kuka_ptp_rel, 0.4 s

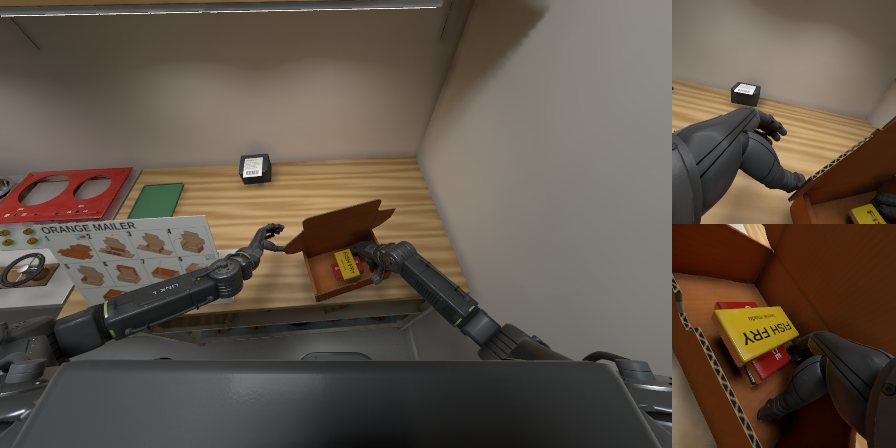R joints 11 26 -41 89 33 -43 -9, 449 -91 874, 2 1 -100, 73 68 2, 73, tips 12 -4 105, 17 82 105, 3 82 105, -10 83 102, -23 83 89. L joints 18 58 -64 114 -32 -32 152, 460 156 1014, 37 -73 -58, -91 -42 -5, 57, tips 12 -7 105, 18 -77 105, 4 -77 105, -11 -76 102, -23 -76 91. Torso joints 932. Base. Head 0 56. Camera 122 3 1590, 56 0 -83, 0 -100 0

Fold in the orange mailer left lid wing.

R: PTP_REL {A1 0.18, A2 -0.07, A3 -0.03, A4 -0.18, A5 0.14, A6 -0.09, A7 -0.07}
R: GRIP(36.4)
R: SET_thumb({thumb_x -0.7, thumb_y 21.3, thumb_z -0.1})
R: SET_index({index_x -0.1, index_y -11.7, index_z 1.0})
R: SET_middle({middle_x 0.2, middle_y -5.8, middle_z 0.2})
L: PTP_REL {A1 -0.13, A2 -5.31, A3 -1.71, A4 1.04, A5 0.37, A6 -5.06, A7 -3.75}
L: GRIP(42.7)
L: SET_thumb({thumb_x 0.5, thumb_y -6.7, thumb_z 0.0})
L: SET_index({index_x 0.0, index_y 6.5, index_z 0.0})
L: SET_middle({middle_x 0.1, middle_y 5.8, middle_z 0.0})
L: SET_ring({ring_x 0.0, ring_y 6.1, ring_z 0.0})
L: SET_little({little_x 0.2, little_y 7.7, little_z 0.5})
